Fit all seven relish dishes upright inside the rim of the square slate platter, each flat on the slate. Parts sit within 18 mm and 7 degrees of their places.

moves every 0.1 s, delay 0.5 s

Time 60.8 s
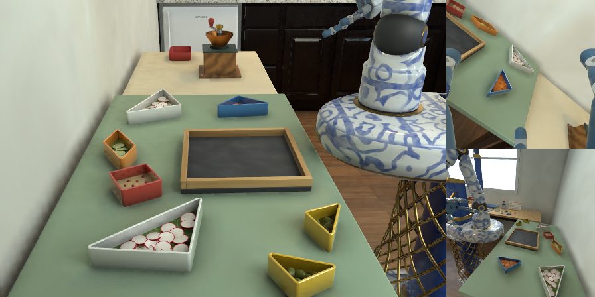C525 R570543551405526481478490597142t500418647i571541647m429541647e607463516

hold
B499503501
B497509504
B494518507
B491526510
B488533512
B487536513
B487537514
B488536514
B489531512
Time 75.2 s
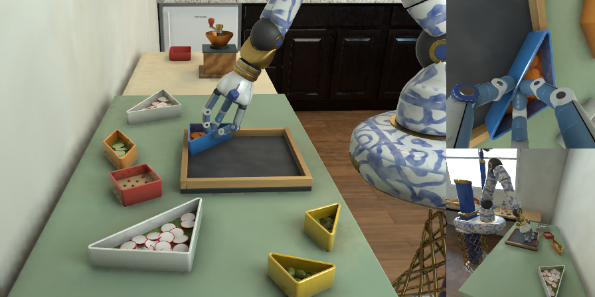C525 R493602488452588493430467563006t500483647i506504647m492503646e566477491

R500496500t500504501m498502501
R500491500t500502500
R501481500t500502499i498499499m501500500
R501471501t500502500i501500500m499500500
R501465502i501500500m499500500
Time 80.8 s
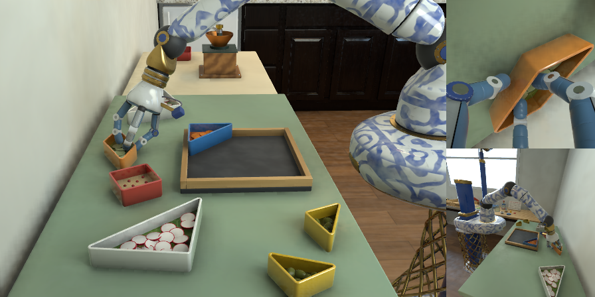C525 R444608482461588474427453451030t500477647i520511646m480511647e537508492

Rt500506500i496498500m504498500
Rt500500499i496498500m504498500
Rt500499499i496498500m504498500
Ri496498500m505497500
Rt500499500i496498500m505497500
Ri496497500m505497500
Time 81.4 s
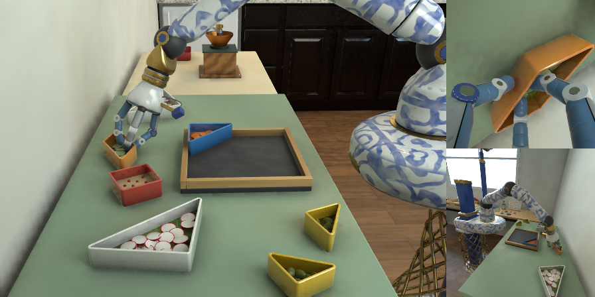C525 R444608482461588474427453451019t500483647i516509646m484509647e537508492

Ri496497500m505497499
Ri495497499m505497499
Ri495497499m505497499
Rt500505498i493495496m507495496
Ri493495495m507495495
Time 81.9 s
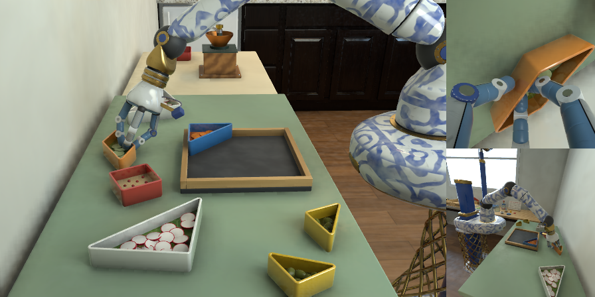C525 R444608482461588474427453451011t500483646i511506647m490506647e537508492

R501499500t500506498i492495495m507495495
R501498500i493496496
R500494500
R500489500
R500484500
R501480500
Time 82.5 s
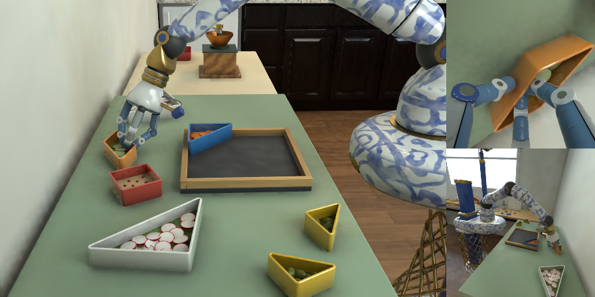C525 R444608482461588474427453451004t500484646i507504646m494504646e537508492

R501479500
R500480500
R500485499
R500490500
R501495500
